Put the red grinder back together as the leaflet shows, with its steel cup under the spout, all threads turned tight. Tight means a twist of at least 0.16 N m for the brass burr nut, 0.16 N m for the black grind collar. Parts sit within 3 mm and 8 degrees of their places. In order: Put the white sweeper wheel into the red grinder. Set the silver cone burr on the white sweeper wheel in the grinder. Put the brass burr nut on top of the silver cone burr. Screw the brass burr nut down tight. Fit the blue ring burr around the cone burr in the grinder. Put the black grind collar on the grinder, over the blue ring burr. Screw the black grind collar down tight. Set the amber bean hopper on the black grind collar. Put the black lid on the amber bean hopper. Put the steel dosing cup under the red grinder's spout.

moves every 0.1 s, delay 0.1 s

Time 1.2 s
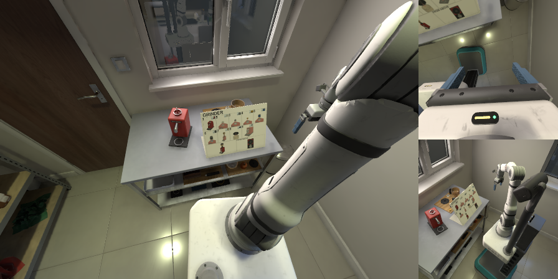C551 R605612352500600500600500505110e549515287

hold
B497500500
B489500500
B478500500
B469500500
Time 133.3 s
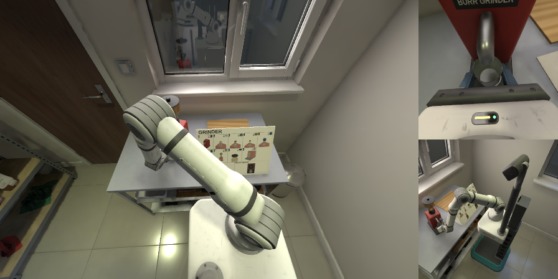C551 R439684379513564576599500484053e461559315

R502503502
R501505500
R500505500
R500505500
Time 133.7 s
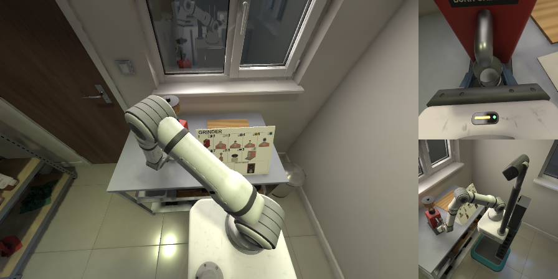C551 R440685380513564576599500484053e461560316

R500505500
hold
hold
R500500500
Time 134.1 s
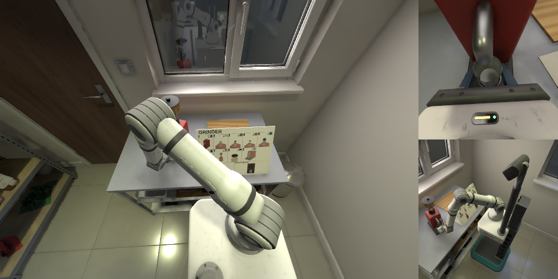C551 R440687380513564576599500484053e460562316

hold
hold
hold
R500500500500500500515
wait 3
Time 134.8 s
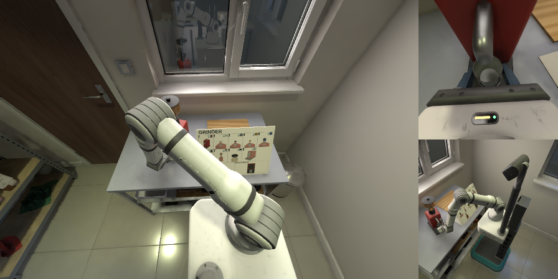C551 R440687380513564576599500484065e460561316

hold
hold
R498496490
R497491479
R496484472
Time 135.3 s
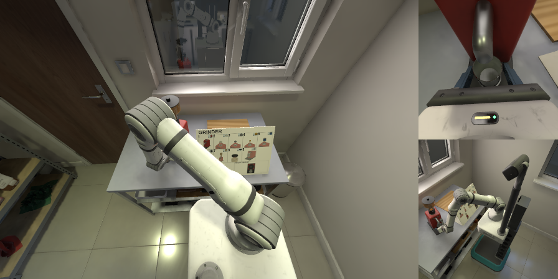C552 R440686378513564576599500484068e460561315

R496481471
R496478471
R496477472
R496475473
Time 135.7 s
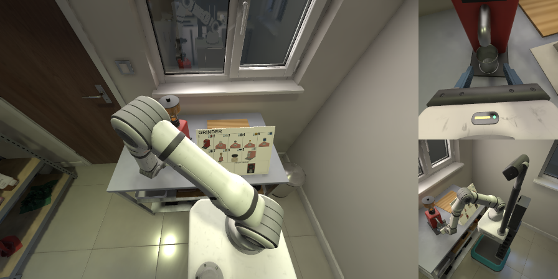C552 R438678366513564576599500484068e460553306

R496475475
R497479481
R499484487
R499492493
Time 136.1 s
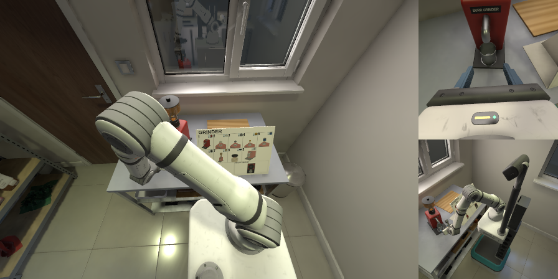C551 R436668356513564576599500484068e463545297

hold
hold
R500500501
hold
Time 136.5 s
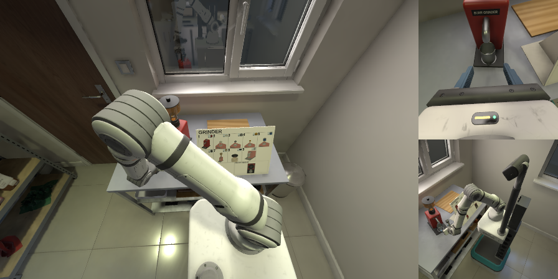C551 R436666354513564576599500484068e464543295

hold
hold
hold
hold
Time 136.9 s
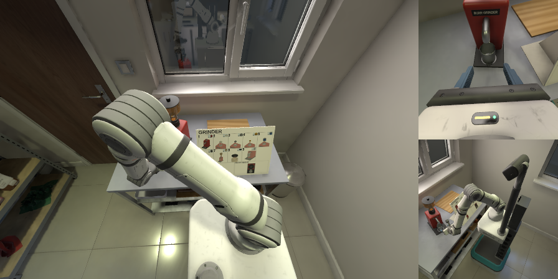C551 R436666354513564576599500484068e464543295

hold
hold
hold
hold
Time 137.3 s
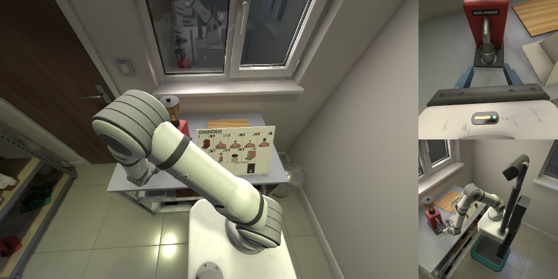C551 R436666354513564576599500484068e464543295

done
